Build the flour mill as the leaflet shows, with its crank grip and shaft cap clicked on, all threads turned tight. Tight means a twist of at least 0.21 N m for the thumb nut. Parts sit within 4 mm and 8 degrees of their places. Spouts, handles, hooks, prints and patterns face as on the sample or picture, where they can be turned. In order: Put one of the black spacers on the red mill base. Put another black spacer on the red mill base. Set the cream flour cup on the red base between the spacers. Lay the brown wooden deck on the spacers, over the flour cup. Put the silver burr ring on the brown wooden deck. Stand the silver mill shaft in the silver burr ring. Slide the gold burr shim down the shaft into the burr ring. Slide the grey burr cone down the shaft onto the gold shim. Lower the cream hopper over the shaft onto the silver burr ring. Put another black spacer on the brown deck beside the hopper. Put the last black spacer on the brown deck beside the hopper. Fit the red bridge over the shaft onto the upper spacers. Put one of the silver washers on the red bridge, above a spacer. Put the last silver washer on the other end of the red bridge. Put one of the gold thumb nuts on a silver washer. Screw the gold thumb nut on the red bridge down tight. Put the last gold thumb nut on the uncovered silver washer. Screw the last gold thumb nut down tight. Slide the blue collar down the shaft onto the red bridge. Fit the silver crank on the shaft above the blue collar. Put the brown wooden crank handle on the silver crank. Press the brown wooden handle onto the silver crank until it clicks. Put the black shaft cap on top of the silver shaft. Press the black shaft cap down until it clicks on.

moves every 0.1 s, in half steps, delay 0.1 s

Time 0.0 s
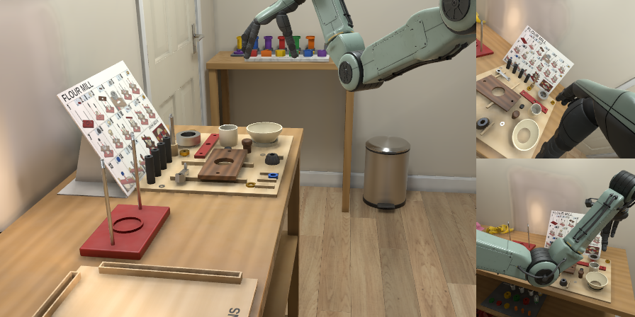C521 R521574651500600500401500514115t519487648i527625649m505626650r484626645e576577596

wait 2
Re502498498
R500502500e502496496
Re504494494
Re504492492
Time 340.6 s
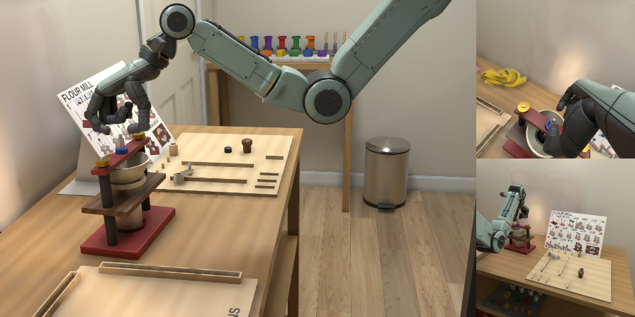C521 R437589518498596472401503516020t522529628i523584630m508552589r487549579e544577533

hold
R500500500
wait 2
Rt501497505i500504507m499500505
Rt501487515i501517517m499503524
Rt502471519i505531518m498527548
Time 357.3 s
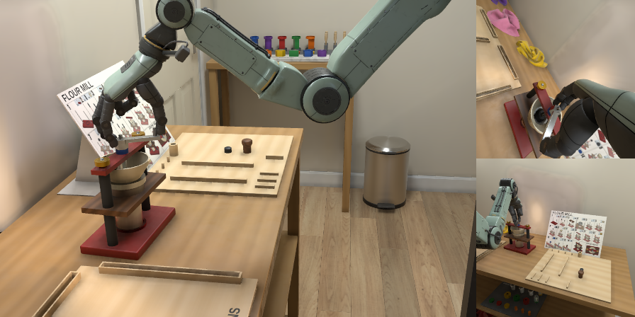C521 R445589519507599516404511476080t520507649i530606650m508606650r487551567e541574527

Rt501500500i500501500
Rt500498500i500503500m500503500
Rt500493500i500507500m500507500r500499503
Rt499490500i500507500m500508500r500498507
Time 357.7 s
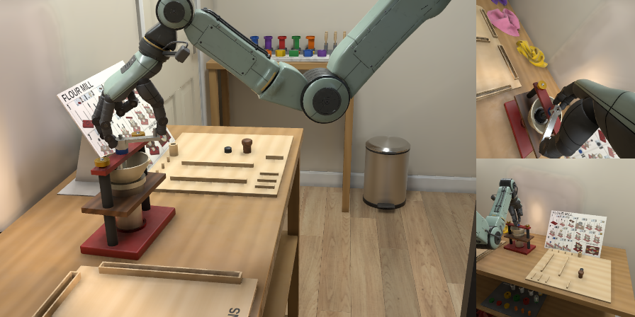C521 R445589519507599516404511476083t520506648i531608650m508608650r487551567e541574527

R500496500t500494500i500504500m500504500r500497508
R500484500t500499500i500501500m501500500r500499507
R500470500i500499500m500499500r500500505
R500464500m500499500r500500503
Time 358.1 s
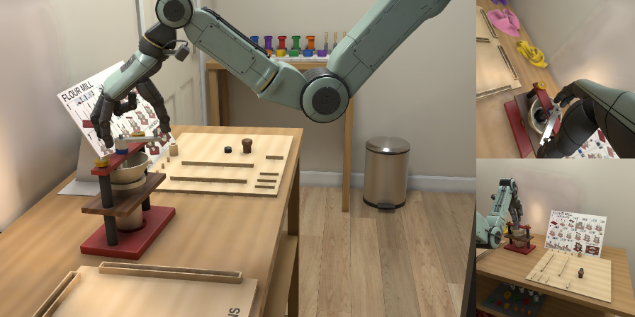C521 R445587519507599516404511476098t520497649i531614650m508615650r487548576e541574527

R500466500r500500502
R502480500
hold
hold
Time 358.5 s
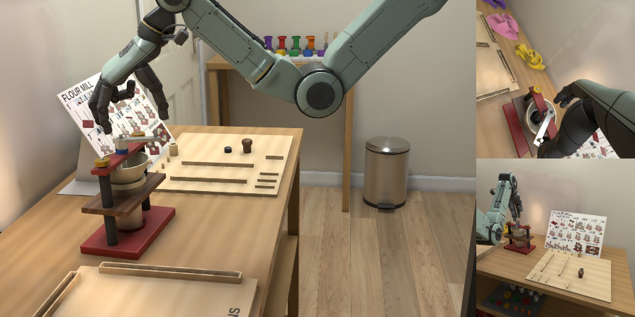C521 R445581519507599516404511476096t520498649i531613650m508614650r487549579e538571527

hold
Ri500501500m500499500
Rt500498500i497504500m499483497
Rt500493500i493508500m498454479
Rt500490499i492509499m499448457
Rt500492499i492506498m501461452
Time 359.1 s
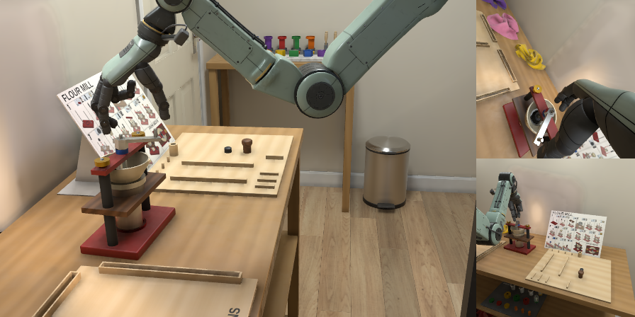C521 R445581519507598516404511476090t519495649i527619650m507590644r487549580e538571527

Rm502485468
hold
Ri500501500m500499493
Rm500500494
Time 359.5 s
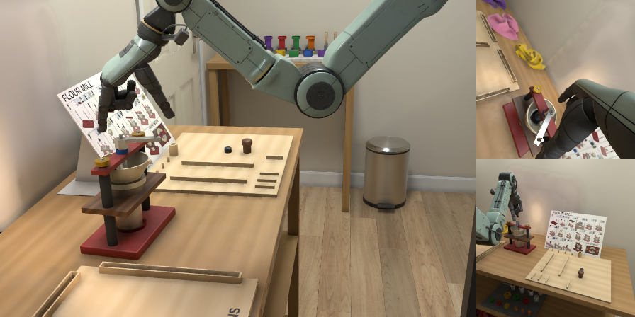C521 R445581519507598516404511476082t519487648i519625648m508553595r487549580e538571527

Rm500500496
hold
R500490502t500503501i500492502
R500474502t500506501i500488502
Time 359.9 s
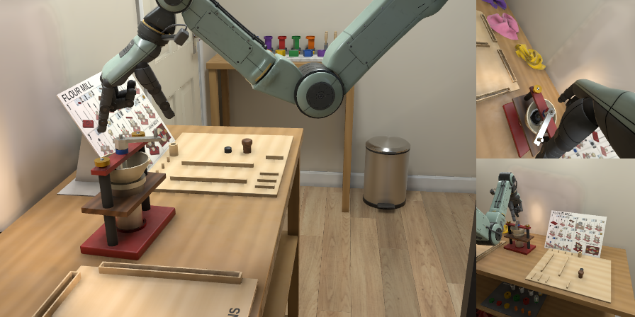C521 R445581519507598516404511476083t519487648i520625648m508553590r487549580e538571527

R507458516t500509501i500489501
R519448541498500500500t500510500i500491500
R532468566496500500500t500510500i500491500
R541508584496500500500t500510500i500490500
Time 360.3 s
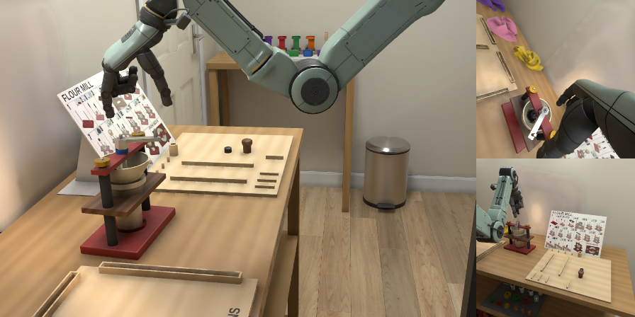C521 R447573523507599515404511476066t520497649i520611650m508553590r487549580e536569529

R546538591496500500500t500510500i500490494
R544546591t500510496i500490488
R544548589498500500500t500511489i501491484
R544548589496500500500t501510484i502492486
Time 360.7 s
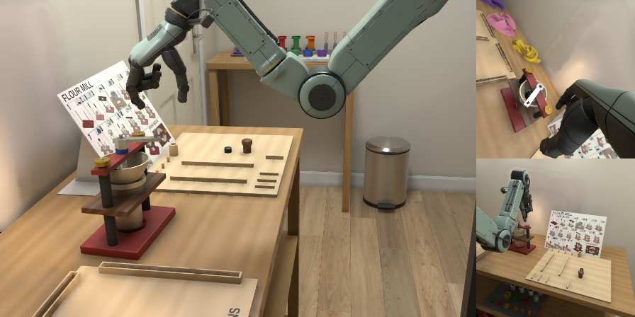C521 R456578542506599512403509475045t520510648i520596644m508553590r487549580e544576540

R544548589496500502500t502508484i501497492
R544548589i501497497
R544548589498500500500t501503497i500499500
R544546589496500500500t500503501i501496499m500500499r500500499
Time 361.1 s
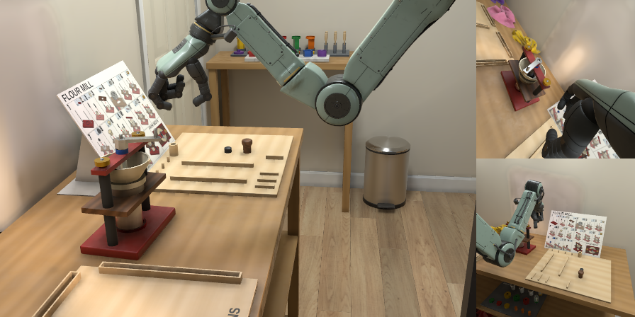C521 R466589562504599510403507475029t522522630i522589630m508553590r487549580e556583549

R544548589496500502500t500500499i500499500m500499500r500499500
R544548589t500502499m500499500
R544546589498502500500t500503499i500496499m500500499r500500499
R544546589496502500500t500499500i500501500m500501500r500501500
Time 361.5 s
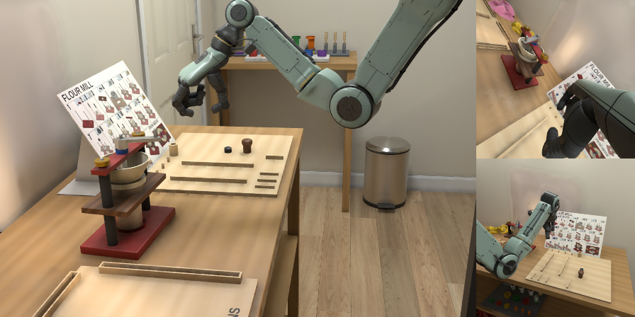C521 R476600581503600507403505475026t522524629i522587630m508552590r487548579e566587556

R542548590498500502500t500501499i500500501
R542548590498500502500t501500500i500502501m500500501r500500501
R544548589
R544546589498500502500
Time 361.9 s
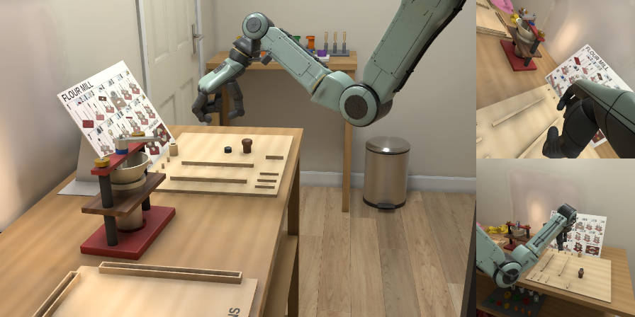C521 R486610601502600504403503475025t522526628i522586630m508553590r487549579e572588562

R543546587496500502500
R543546587
R541548586498500500500
R537548578
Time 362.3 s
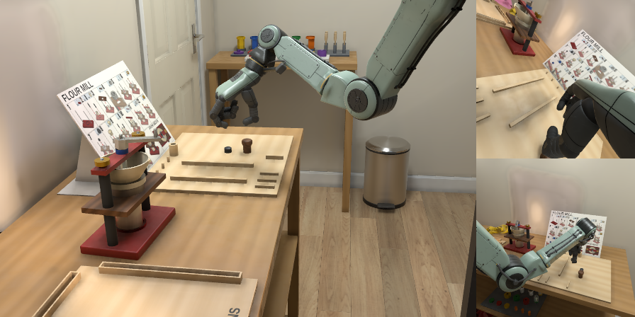C521 R495621621501600501403501475025t523526629i523587630m508552590r487548580e576587570

R528544558500500502500
R516540529
R504528508
R500512500
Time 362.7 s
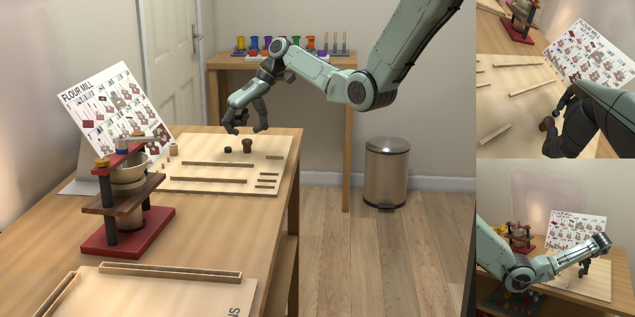C521 R501631634499600499403499475025t523526629i523587630m508552590r487548580e578584576

hold
hold
hold
hold
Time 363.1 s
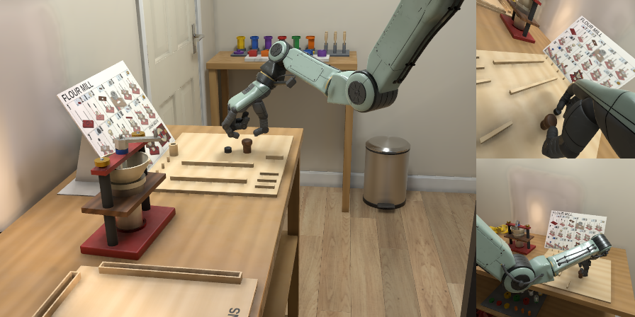C521 R502633634500600500403500475025t523526629i523587630m508552590r487548580e578584576

hold
hold
R500512500
R500526498
R500532498
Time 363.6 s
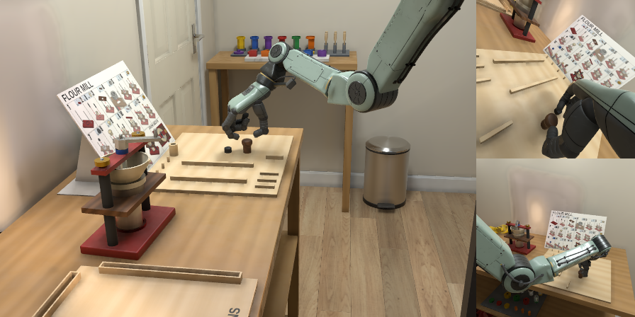C521 R501634634500600500403500475025t523526629i523587630m508552590r487548580e578585576

R500528500
R502516500
hold
hold
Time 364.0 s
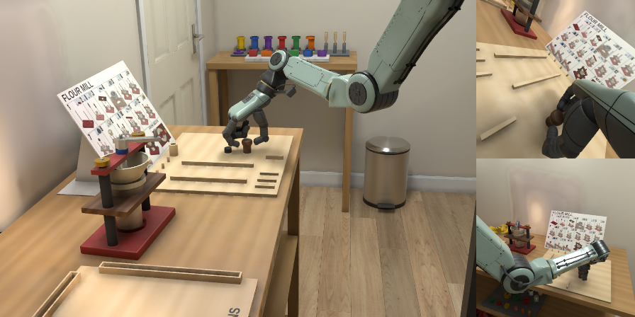C521 R502639634500600500403500475025t523526629i523587630m508552590r487548580e578585575

hold
Rt500502500i500498500
Rt499505500i500495500
hold
Rt500504500i501495500
